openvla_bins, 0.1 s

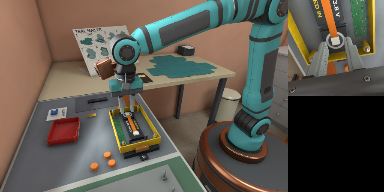R -64 50 602, -1 87 50, -94 16 -30, 28. Base. Camera 395, 2 -87 -49

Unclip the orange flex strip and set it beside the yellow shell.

128 129 129 128 128 128 64 128 128 128
